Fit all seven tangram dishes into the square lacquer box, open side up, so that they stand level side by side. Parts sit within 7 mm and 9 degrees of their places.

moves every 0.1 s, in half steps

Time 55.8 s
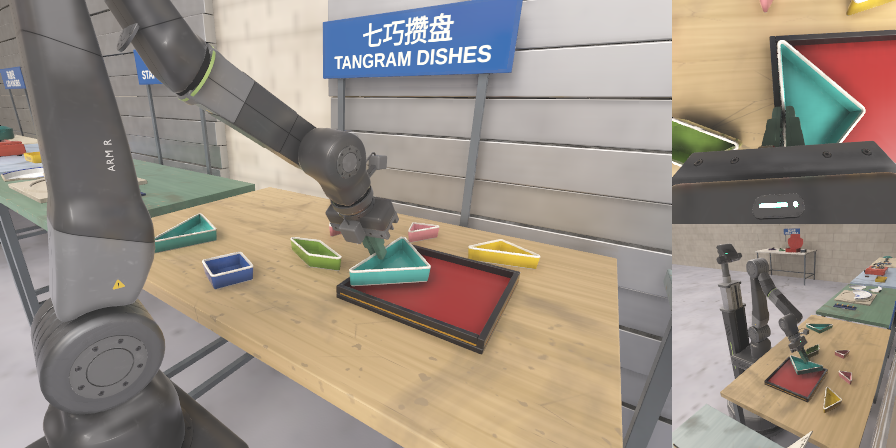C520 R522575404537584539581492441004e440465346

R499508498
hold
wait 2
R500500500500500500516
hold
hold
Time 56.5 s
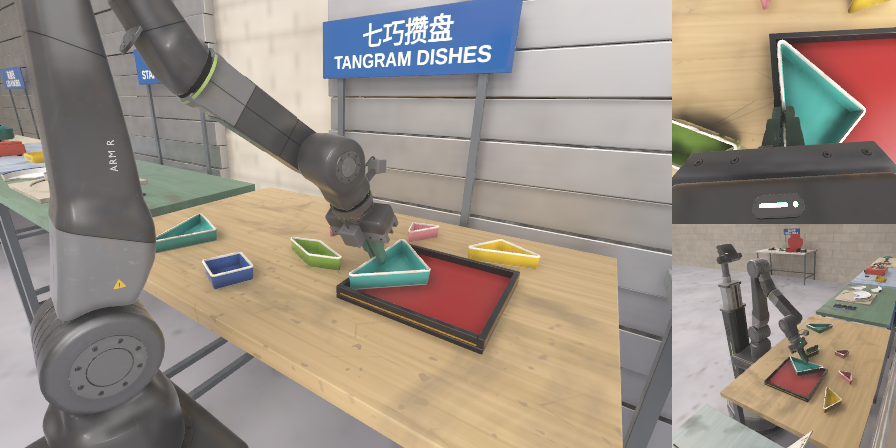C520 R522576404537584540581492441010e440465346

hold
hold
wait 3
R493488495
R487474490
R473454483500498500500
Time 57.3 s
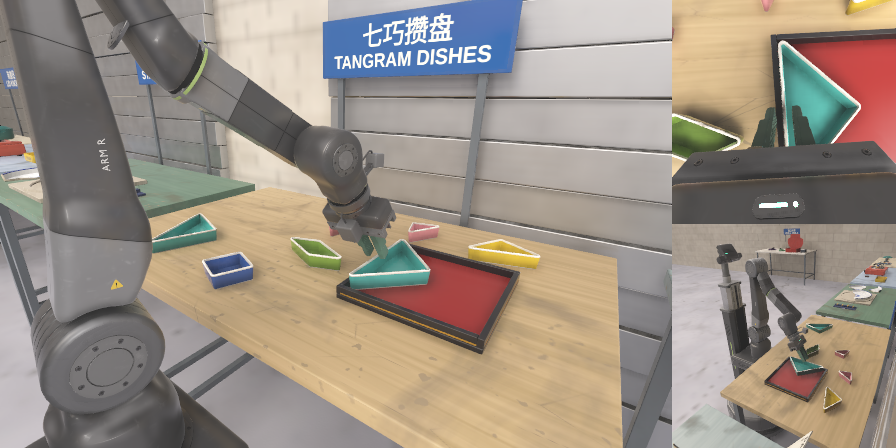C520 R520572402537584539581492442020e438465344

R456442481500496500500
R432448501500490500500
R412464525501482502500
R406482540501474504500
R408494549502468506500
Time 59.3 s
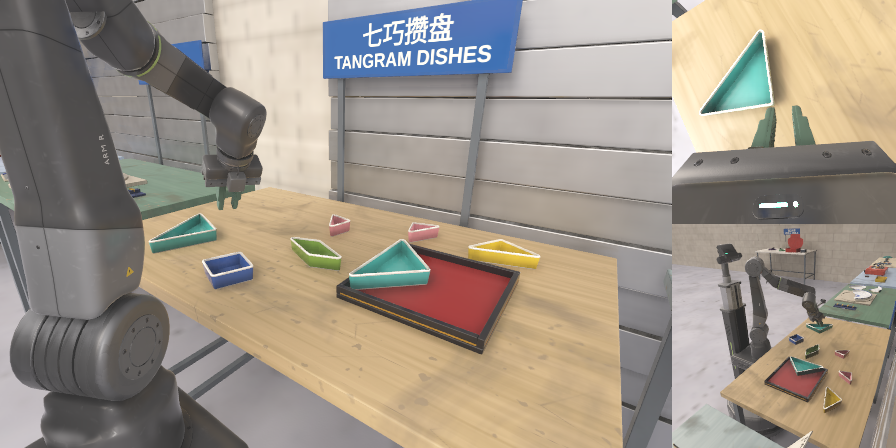C520 R438563443467585541585507552020e432464341

R430520544500486503500
R453522531
R477518519
R492510509
R498502501
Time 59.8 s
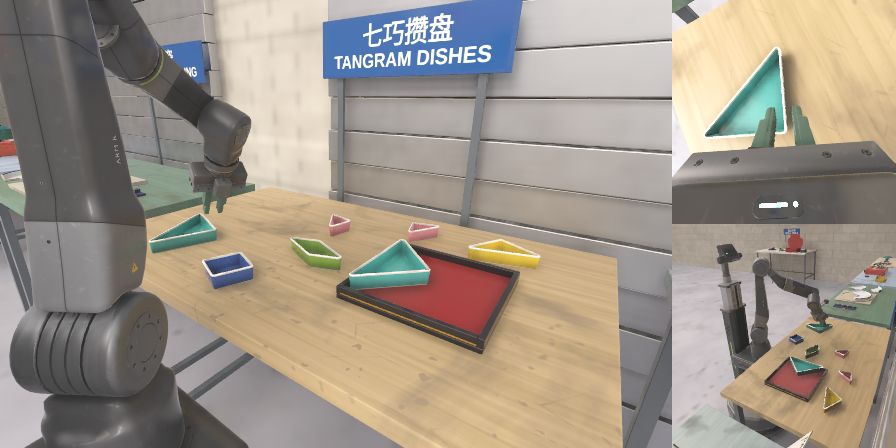C520 R428567449465585540583508556020e432465350

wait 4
R502500499
hold
hold
R498506501
R494516505
R488530510
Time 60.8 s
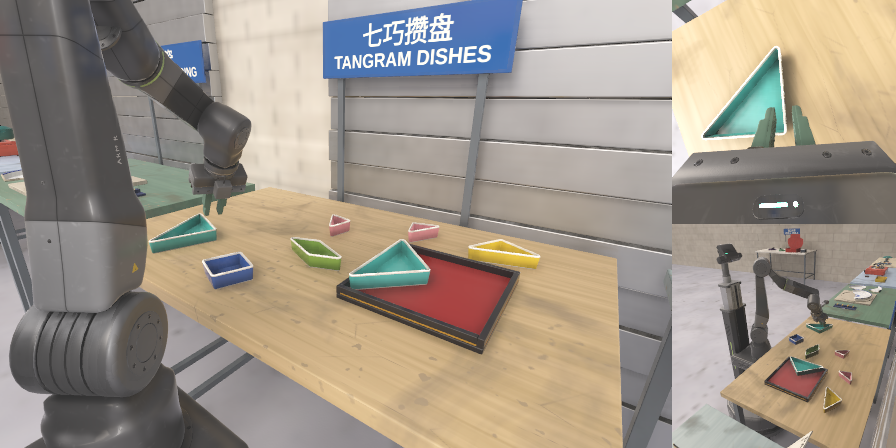C520 R428569450465585540583508556020e432465352

R484538515
R485536517
R487530513
R491522508
R494514505
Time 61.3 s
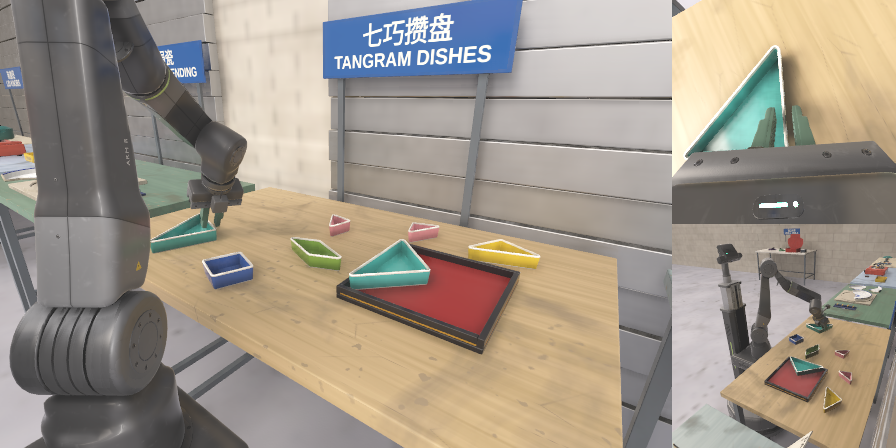C520 R424578454465585540583508556020e431467361

R497508503
hold
R502498499
R502498499500500500480
hold
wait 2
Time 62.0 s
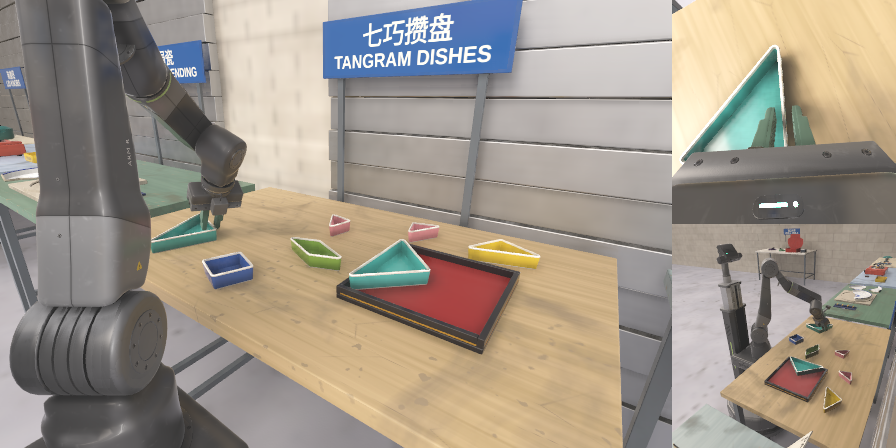C520 R424579454465585540583508556020e431467362

hold
hold
hold
hold
R502486499
R502470499
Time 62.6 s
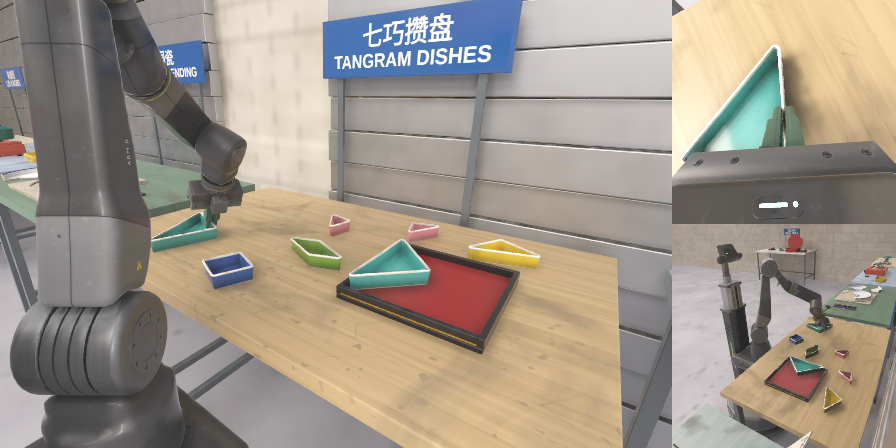C520 R424577454465585540583508556004e431467362

R505446496
R515428490
R545434476501504502500
R574456464501510502500
R591478457498520501500
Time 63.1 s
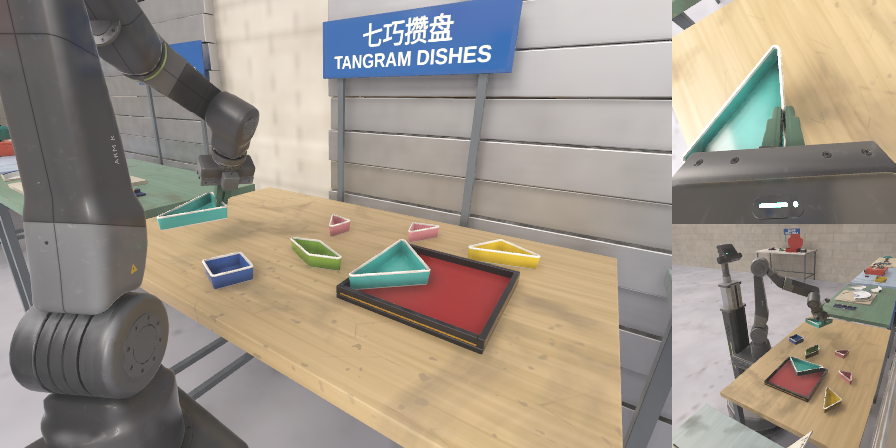C520 R436563449467584542586508551004e432465349

R597492455498526501500
R594498454500532500500
R588500457500536500500
R583500459500538500500
R576500464500538500500
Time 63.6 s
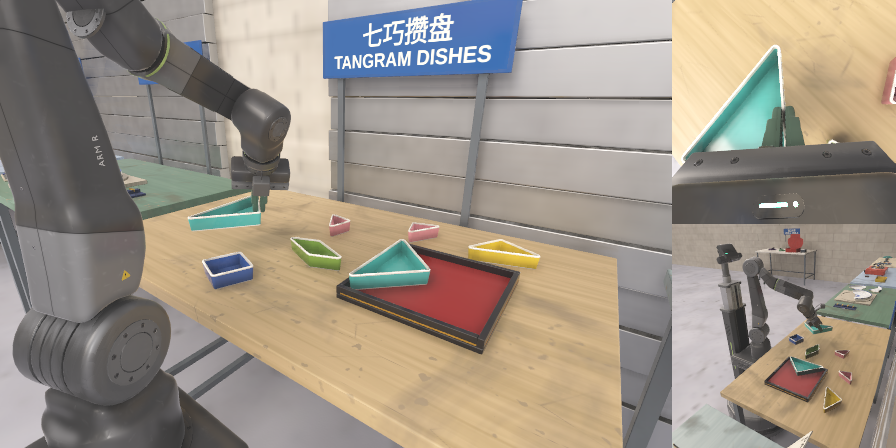C520 R461563437482584551597508521004e432464339

R570500466498538501500
R566500467498538501500
R564500468500536500500
R561500471500538500500
R560500472500538500500
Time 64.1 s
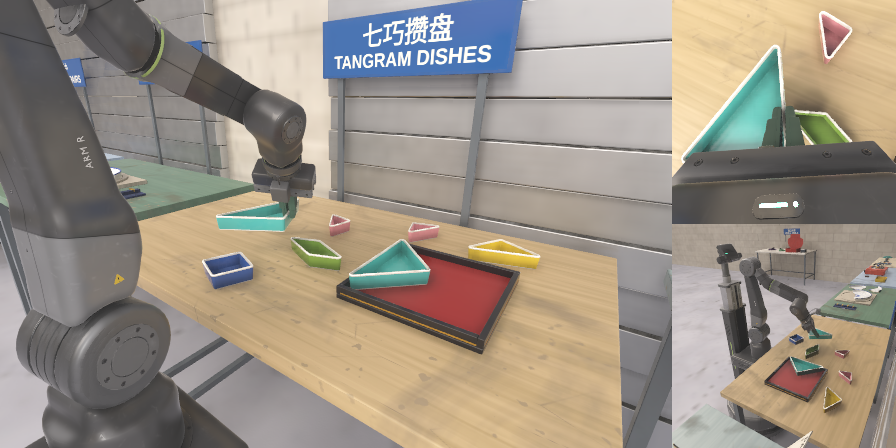C520 R479563428500584553599508486004e430464335

R560498472500538500500
R560498472500538500500
R558500473500536500500
R557500472500536500500
R557500472500538500500
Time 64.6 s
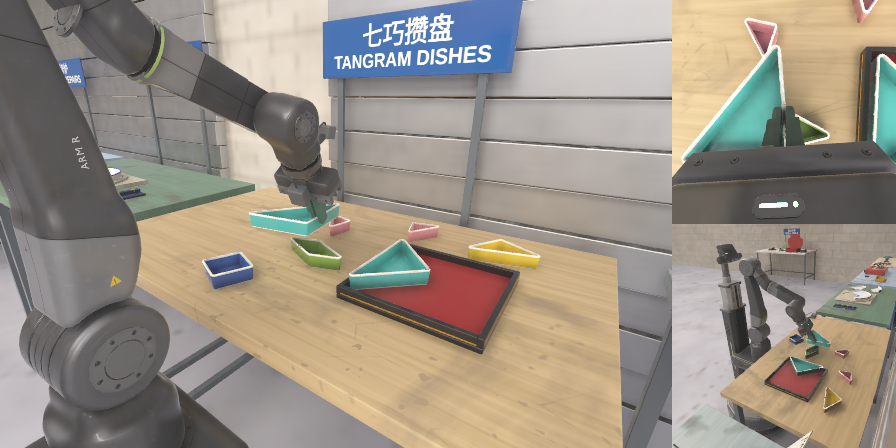C520 R495563421519584550587508452004e429464334

R558498473500538500500
R558500473500536500500
R560500472500536500500
R561500471500538500500
R563498470500538500500
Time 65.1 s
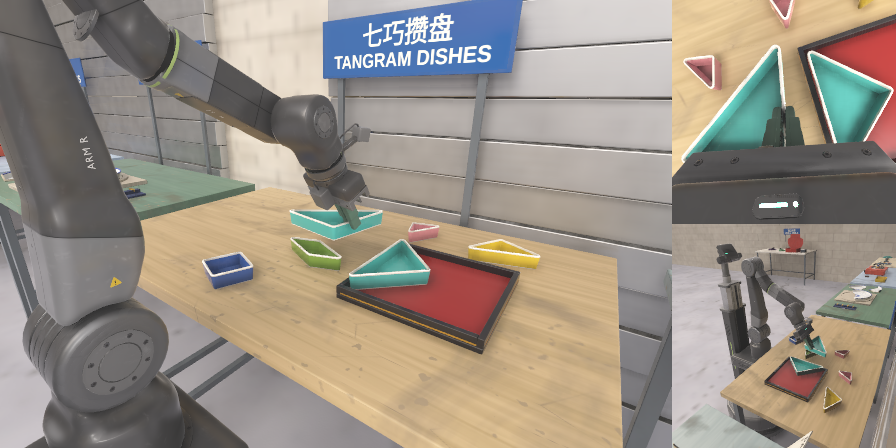C520 R512563413536585540565508424004e431464338

R564498468500538500500
R569498467500538500500
R573500466500536500500
R581500463500536500500
R588498460500536500500
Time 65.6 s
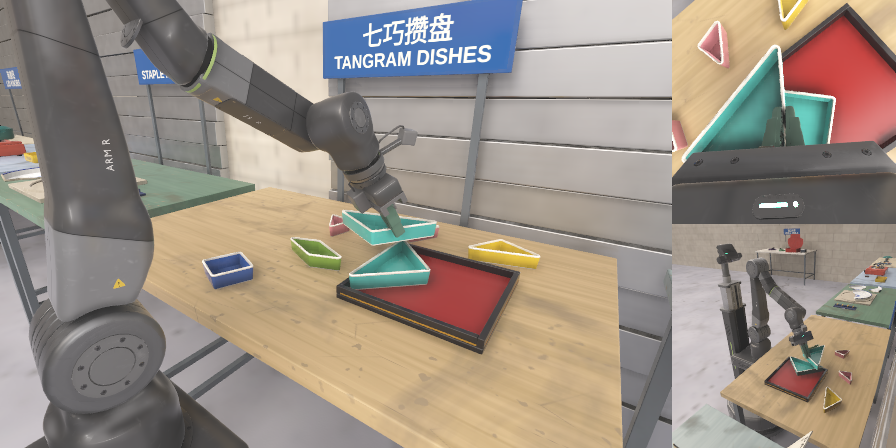C520 R533563403547585524534508406004e438465345

R594498457502532499500
R596502456502528499500
R587506458500518500500
R574512464500510500500
R548514477500506497500
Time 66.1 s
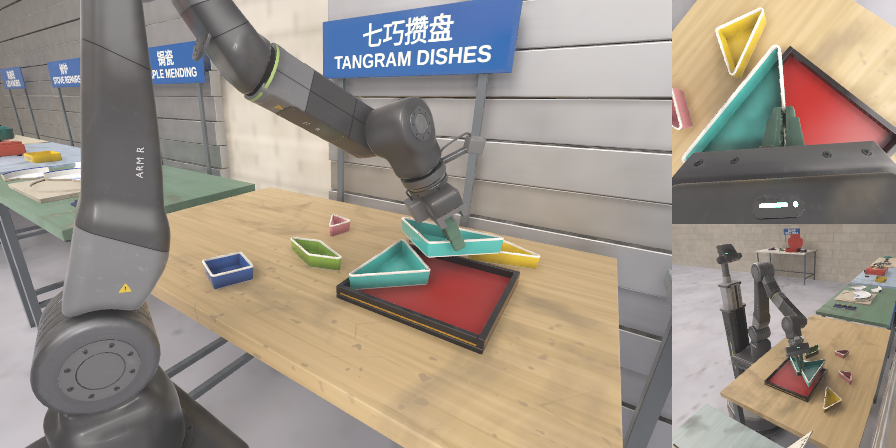C520 R556565392550585515516508402004e453467352

R522516490
R506510498
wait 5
R497496500
hold
hold
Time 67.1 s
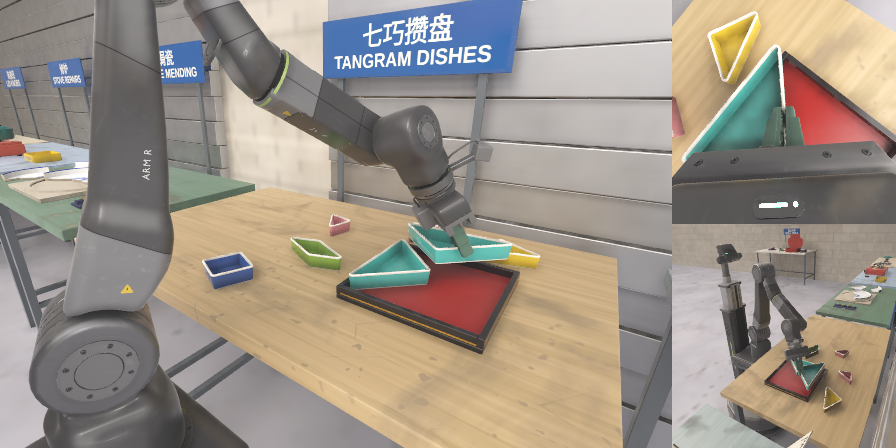C520 R558567391551585515516508402004e456468354

R497498500
R497498500503500500500
hold
R496502498503500500500
R496512498506500501500
R496520498
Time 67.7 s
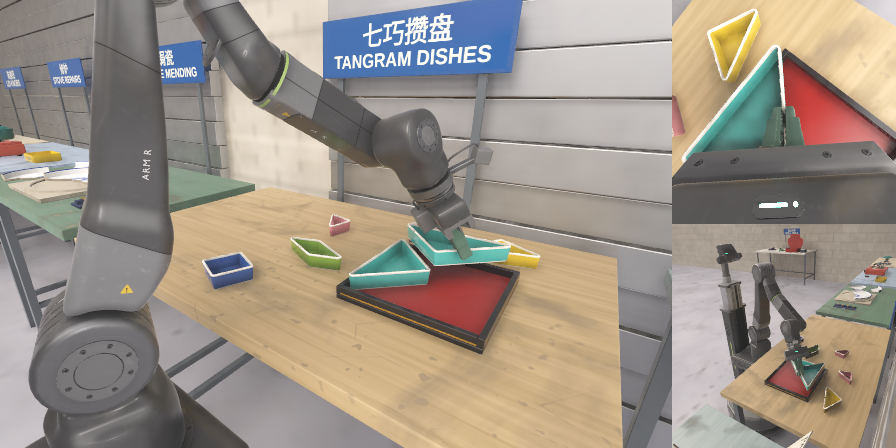C520 R557569391551585517516510402004e456468354

R497524500
R497524500
R497522500
R499518498
R499514498
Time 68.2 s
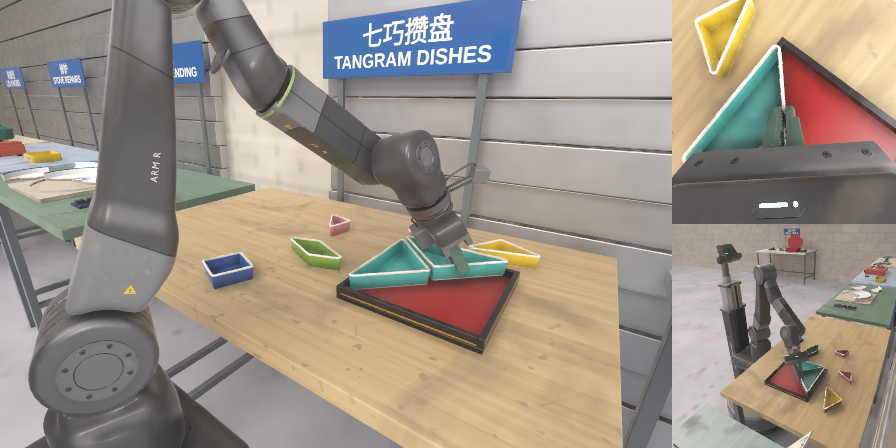C520 R557576391551585517516510402004e459470356

R497506500
hold
hold
hold
R498498501500500500516
hold
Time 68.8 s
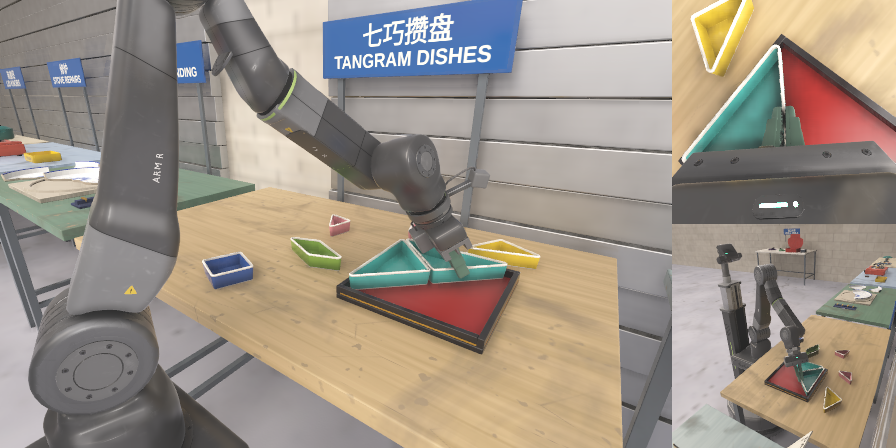C520 R557577391551585517516510402004e460470356

hold
hold
R499500498
hold
hold
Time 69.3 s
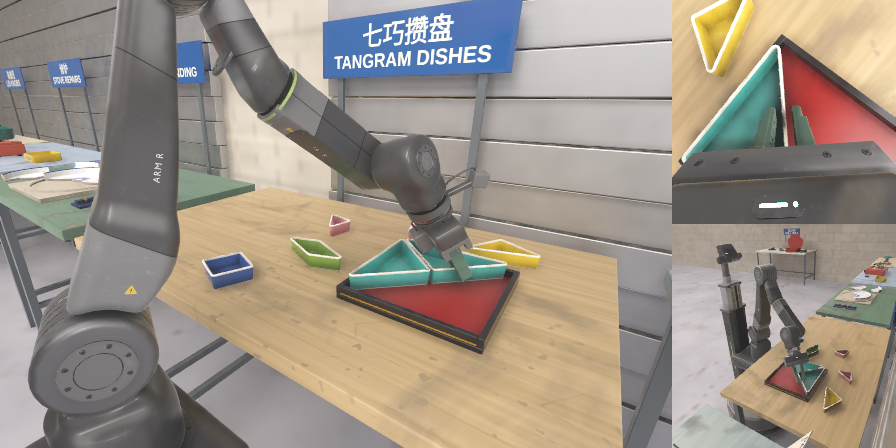C520 R557577391551585517516510402020e460470356

hold
R492488496
R483474495
R468456492
R451444493500502500500
R430446503500506500500
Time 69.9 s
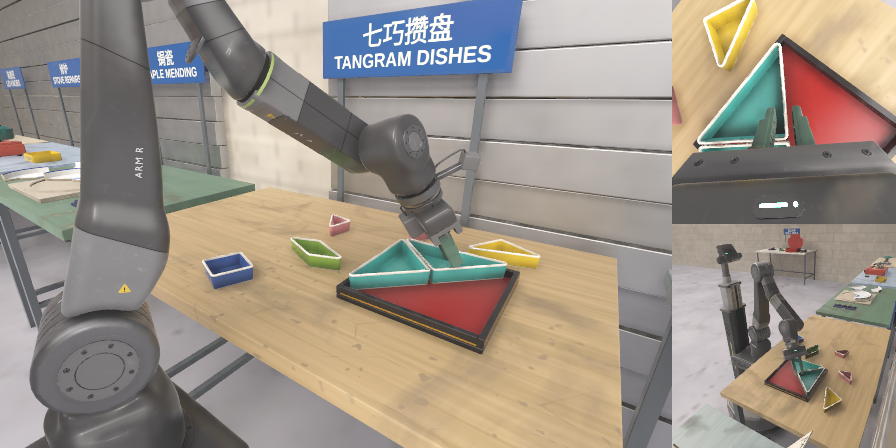C520 R551568390551584517515510402020e451467351

R413458514500512500500
R405476523498516501500
R403490527498520501500
R404496531498524501500
R403500532498524501500
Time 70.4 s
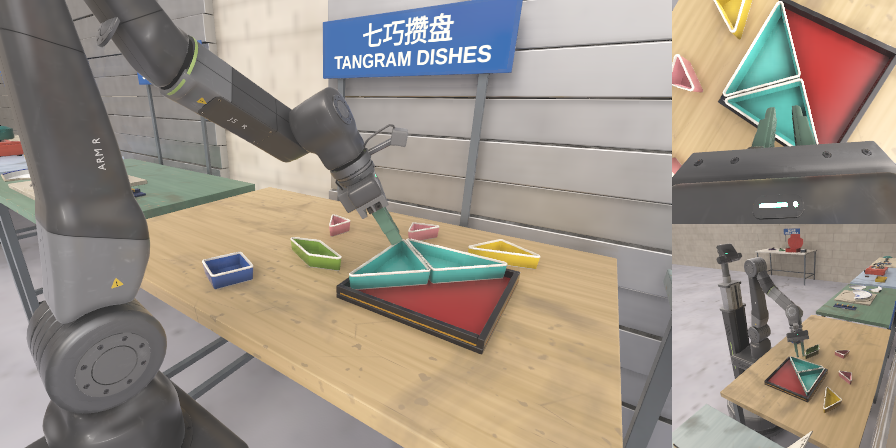C520 R525562396553585507498509400020e435464342

R403502532498524501500
R403500532500524503500
R402502535500522503500
R404504534500520503500
R411508531500514503500
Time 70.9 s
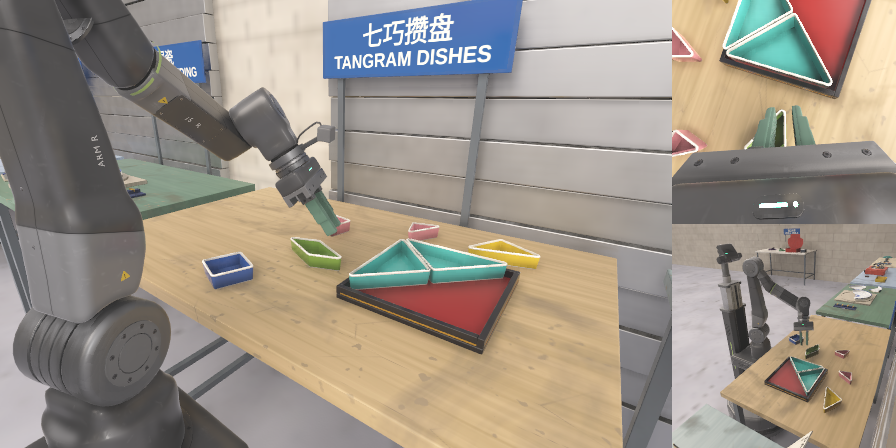C520 R498562405553585495477508403020e432464339

R425514528500508503500
R454520519500504503500
R482524509
R495516504
hold
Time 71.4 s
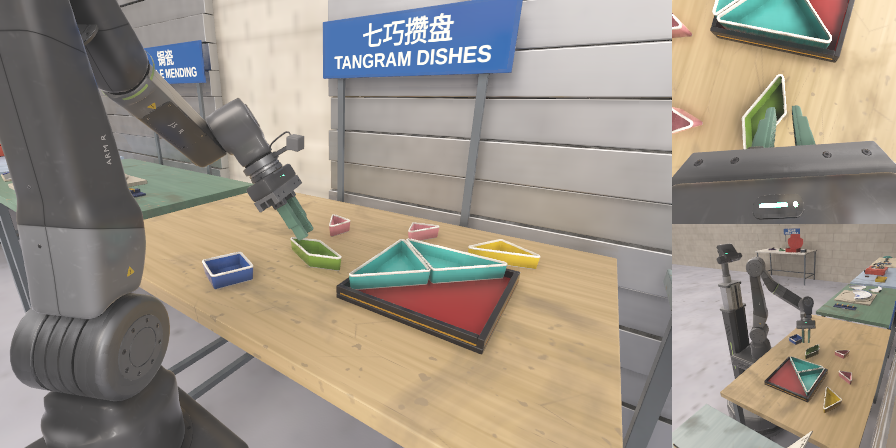C520 R487566409552585492473508404020e432464343

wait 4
R502502499
hold
hold
hold
R504506499
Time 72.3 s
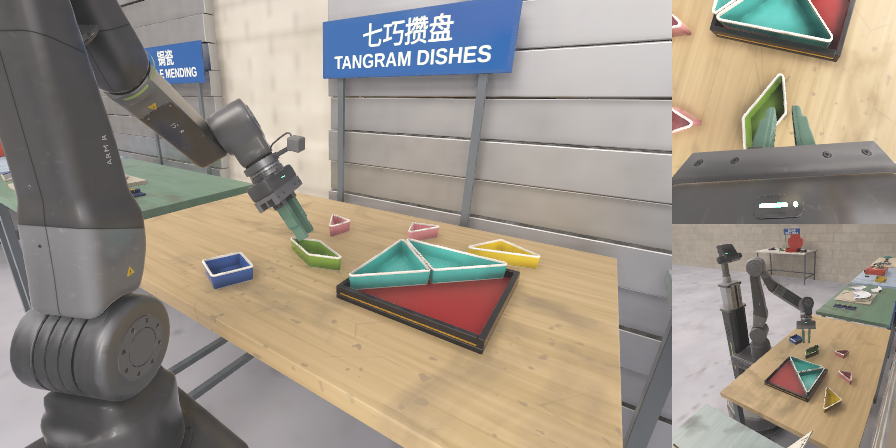C520 R488567409551586493473508404020e432464343

R510516497
R519528495
R525538495500502500500
R522538495
R517530496
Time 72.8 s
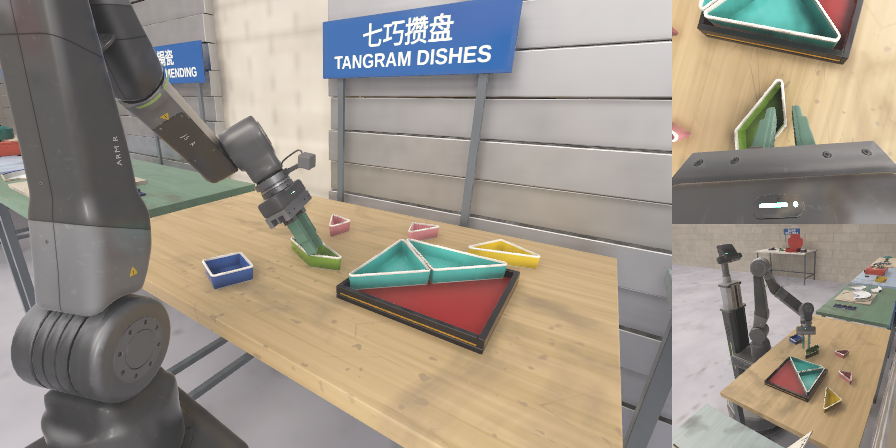C520 R492575408551586492472508404020e434465350

R513520497
R510516497
hold
R502502499
R500500500
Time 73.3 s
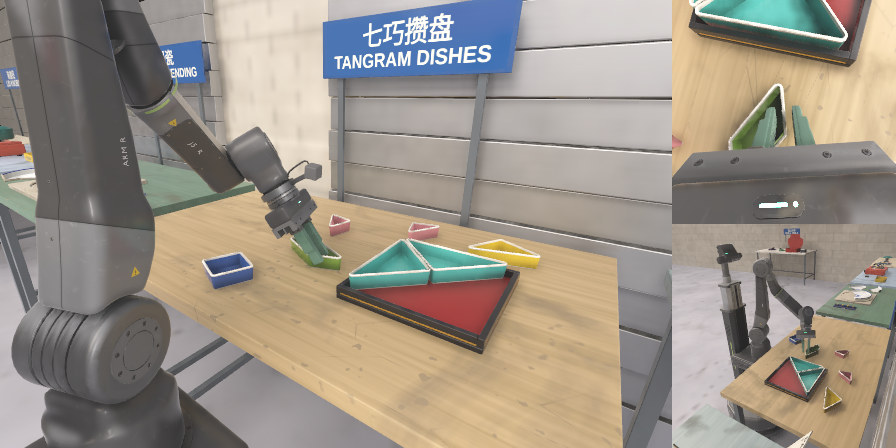C520 R495578407551586492472508404020e435465353

R500500500502500499480
hold
hold
hold
hold
